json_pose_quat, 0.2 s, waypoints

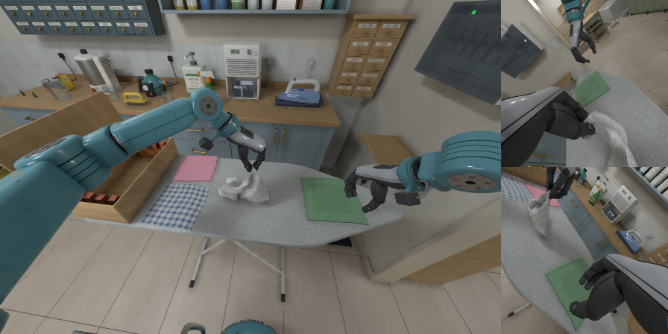R 428 -246 1032, -8 -3 -100, 93 34 -9, 35, tips 15 22 124, 21 72 125, 4 72 125. L 509 41 1046, 0 0 -100, -20 98 0, 0, tips 16 -40 125, 22 -53 126, 4 -49 126. Base. Head 6 43. Camera 142 8 1394, 73 7 -68, 10 -99 0
{"right": {"position": [0.428, -0.246, 1.032], "rotation": [0.025, -0.572, -0.819, 0.037], "gripper": 0.035, "thumb": [0.015, 0.022, 0.124], "index": [0.021, 0.072, 0.125], "middle": [0.004, 0.072, 0.125]}, "left": {"position": [0.509, 0.041, 1.046], "rotation": [0.001, 0.100, -0.995, 0.001], "gripper": 0.000, "thumb": [0.016, -0.040, 0.125], "index": [0.022, -0.053, 0.126], "middle": [0.004, -0.049, 0.126]}, "base": [0.000, 0.000, 0.000], "head": [0.101, 0.752]}

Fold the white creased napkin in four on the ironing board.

{"right": {"gripper": 0.036, "index": [0.021, 0.073, 0.125]}, "left": {"position": [0.495, 0.029, 1.027], "rotation": [0.001, 0.105, -0.995, 0.002], "thumb": [0.017, -0.060, 0.118], "index": [0.020, -0.040, 0.121], "middle": [0.005, -0.042, 0.123]}}
